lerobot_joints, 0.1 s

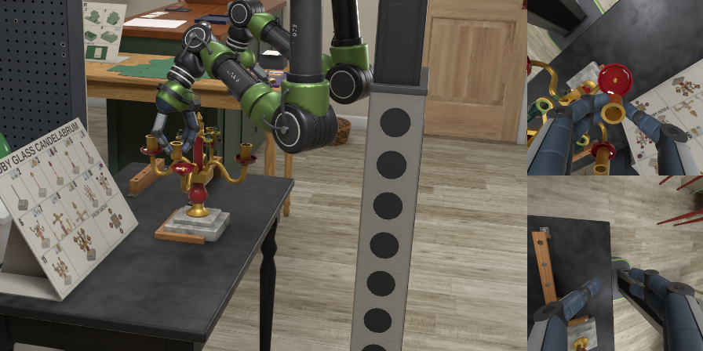R joints 21 -18 138 3 -103 154, 278 -326 1008, -39 -12 -91, -91 -6 40, 37, tips 0 -28 145, 12 27 146, -12 26 146. L joints -35 -11 126 -40 -105 -110, 365 98 981, 0 -3 -100, 66 75 -2, 16, tips 0 17 145, 12 -16 146, -12 -16 146. Torso joints 727. Base. Camera -165 1730 1491, 19 -93 -32, -98 -21 3
{"right_j1.pos": 20.5, "right_j2.pos": -18.0, "right_j3.pos": 138.2, "right_j4.pos": 2.8, "right_j5.pos": -103.4, "right_j6.pos": 154.1, "right_grip.pos": 29, "right_thumb_x.pos": 0.0, "right_thumb_y.pos": -27.7, "right_thumb_z.pos": 145.4, "right_index_x.pos": 11.5, "right_index_y.pos": 26.5, "right_index_z.pos": 146.4, "right_middle_x.pos": -11.5, "right_middle_y.pos": 26.2, "right_middle_z.pos": 146.2, "left_j1.pos": -35.4, "left_j2.pos": -11.0, "left_j3.pos": 126.3, "left_j4.pos": -40.0, "left_j5.pos": -105.1, "left_j6.pos": -109.8, "left_grip.pos": 13, "left_thumb_x.pos": 0.0, "left_thumb_y.pos": 17.2, "left_thumb_z.pos": 144.5, "left_index_x.pos": 11.5, "left_index_y.pos": -16.2, "left_index_z.pos": 146.2, "left_middle_x.pos": -11.5, "left_middle_y.pos": -16.4, "left_middle_z.pos": 145.6, "t1.pos": 727.0, "forward.pos": 0.0, "left.pos": 0.0, "turn_left.pos": 0.0}

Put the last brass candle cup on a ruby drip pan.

{"right_j1.pos": 20.5, "right_j2.pos": -18.1, "right_j3.pos": 138.2, "right_j4.pos": 2.8, "right_j5.pos": -103.4, "right_j6.pos": 154.1, "right_grip.pos": 29, "right_thumb_x.pos": 0.0, "right_thumb_y.pos": -27.7, "right_thumb_z.pos": 145.4, "right_index_x.pos": 11.5, "right_index_y.pos": 26.0, "right_index_z.pos": 146.3, "right_middle_x.pos": -11.5, "right_middle_y.pos": 26.3, "right_middle_z.pos": 146.1, "left_j1.pos": -35.1, "left_j2.pos": -13.1, "left_j3.pos": 127.5, "left_j4.pos": -39.9, "left_j5.pos": -104.7, "left_j6.pos": -109.8, "left_grip.pos": 1, "left_thumb_x.pos": 0.0, "left_thumb_y.pos": 3.3, "left_thumb_z.pos": 139.5, "left_index_x.pos": 11.5, "left_index_y.pos": -3.9, "left_index_z.pos": 141.9, "left_middle_x.pos": -11.5, "left_middle_y.pos": -4.1, "left_middle_z.pos": 140.6, "t1.pos": 727.0, "forward.pos": -0.2, "left.pos": 0.0, "turn_left.pos": 0.0}
